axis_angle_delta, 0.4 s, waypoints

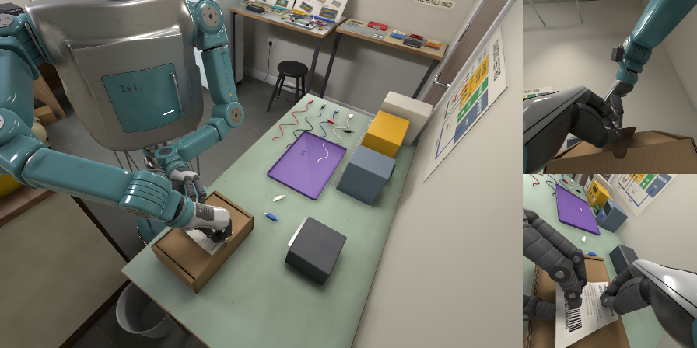R 595 -11 89, 0 0 -100, 43 90 0, 0, tips 14 44 123, 21 48 125, 5 48 124. L 517 -35 108, 90 -24 -37, -44 -42 -80, 15, tips 15 -31 124, 22 -61 125, 4 -61 125. Base. Camera 876 -109 644, -53 41 -74, 55 83 7

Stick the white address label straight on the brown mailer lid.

right position: 0.0 -0.1 -0.7; rotation: -0.87 0.39 0.29 0.2; thumb: 0.5 2.9 -1.5; index: -0.1 -1.9 -1.0; middle: 0.0 -0.7 -0.4
left position: -0.1 -0.2 0.1; rotation: -0.56 0.52 -0.65 0.2; gripper: 1.4; thumb: 0.2 0.0 0.0; index: 0.0 0.0 0.0; middle: 0.0 0.0 0.0
base: -0.1 0.0 0.0
